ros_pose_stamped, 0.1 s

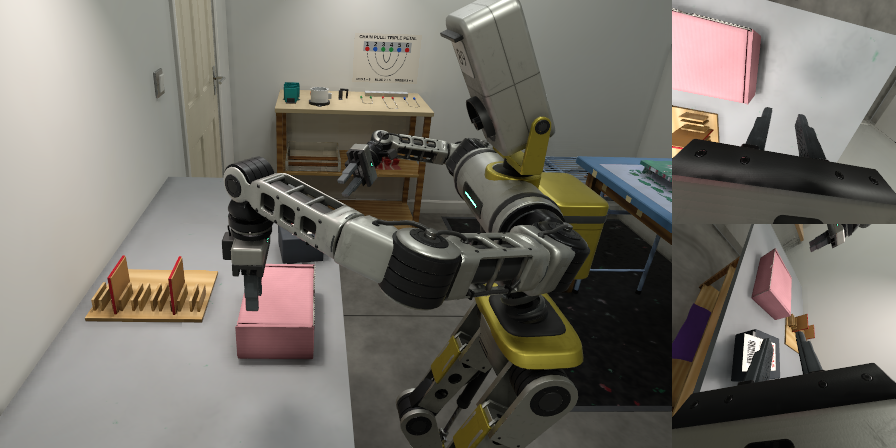R 334 -348 186, 53 78 -33, 32 18 93, 33. L 523 192 206, 1 0 -100, 3 100 0, 34. Base. Camera 438 903 698, -6 -89 -45, -100 5 4
right_pose: {position: {x: 0.3340, y: -0.3479, z: 0.1864}, orientation: {x: 0.303, y: 0.757, z: 0.566, w: 0.124}}
right_gripper: {position: 0.0327}
left_pose: {position: {x: 0.5229, y: 0.1917, z: 0.2065}, orientation: {x: 0.017, y: 1.000, z: -0.002, w: 0.003}}
left_gripper: {position: 0.0337}
base: {forward: 0.0000, left: 0.0000, turn_left: 0.000}

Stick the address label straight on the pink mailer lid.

right_pose: {position: {x: 0.3197, y: -0.3677, z: 0.1513}, orientation: {x: 0.312, y: 0.724, z: 0.603, w: 0.126}}
left_pose: {position: {x: 0.5249, y: 0.1938, z: 0.2061}, orientation: {x: 0.008, y: 1.000, z: 0.002, w: 0.001}}
base: {forward: 0.0001, left: 0.0000, turn_left: 0.000}
